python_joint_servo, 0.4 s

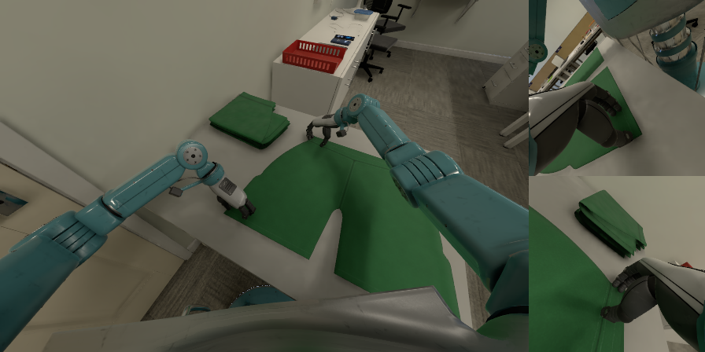R joints 65 23 -32 43 62 -60 -40, 681 -275 17, 0 0 -100, 80 60 1, 43, tips 15 18 125, 21 76 125, 4 76 125. L joints 54 26 -58 96 84 -83 -65, 399 56 16, 0 0 -100, 51 86 0, 44, tips 15 -17 124, 21 -76 125, 4 -76 125. Torso joints 257. Base. Head -6 54. Camera 160 -7 522, 58 -6 -81, -10 -100 0
right.servo_j([1.128, 0.401, -0.555, 0.746, 1.076, -1.048, -0.705])
right.gripper.move(0.043)
right.move_thumb(0.015, 0.018, 0.125)
right.move_index(0.021, 0.076, 0.125)
right.move_middle(0.004, 0.076, 0.125)
left.servo_j([0.939, 0.459, -1.020, 1.675, 1.466, -1.453, -1.136])
left.gripper.move(0.044)
left.move_thumb(0.015, -0.017, 0.124)
left.move_index(0.021, -0.076, 0.125)
left.move_middle(0.004, -0.076, 0.125)
torso.move(0.257)
base.move(0.000, 0.000, 0.000)
head.move(-0.100, 0.948)

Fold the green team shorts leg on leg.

right.servo_j([1.120, 0.406, -0.555, 0.754, 1.075, -1.049, -0.702])
right.gripper.move(0.022)
right.move_thumb(0.017, 0.036, 0.121)
right.move_index(0.021, 0.066, 0.123)
right.move_middle(0.004, 0.070, 0.124)
left.servo_j([0.938, 0.454, -1.025, 1.675, 1.458, -1.452, -1.130])
left.gripper.move(0.017)
left.move_thumb(0.017, -0.039, 0.119)
left.move_index(0.021, -0.062, 0.122)
left.move_middle(0.004, -0.068, 0.123)
